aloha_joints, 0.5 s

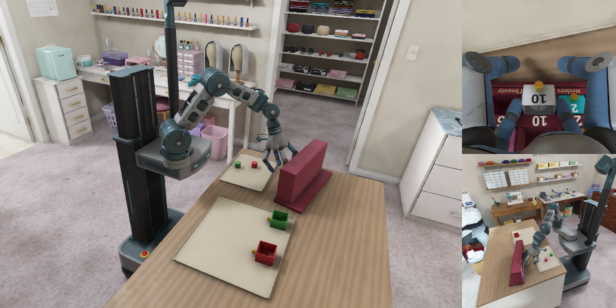R joints 55 -104 31 95 23 41 -3, 542 137 66, 35 -6 -94, 78 57 25, 78, tips 0 -49 158, 48 0 157, 0 49 158, -49 0 158. Torso joints 525. Base. Camera 765 -961 744, -35 79 -50, 90 43 5
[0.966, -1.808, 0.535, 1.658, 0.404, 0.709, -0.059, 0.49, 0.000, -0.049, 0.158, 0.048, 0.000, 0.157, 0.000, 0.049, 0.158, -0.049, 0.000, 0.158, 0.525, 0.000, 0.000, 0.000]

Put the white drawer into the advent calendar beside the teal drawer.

[0.948, -1.759, 0.556, 1.623, 0.391, 0.720, -0.083, 0.40, 0.000, -0.048, 0.157, 0.047, 0.000, 0.157, 0.000, 0.032, 0.154, -0.032, 0.000, 0.154, 0.525, 0.000, 0.000, 0.000]
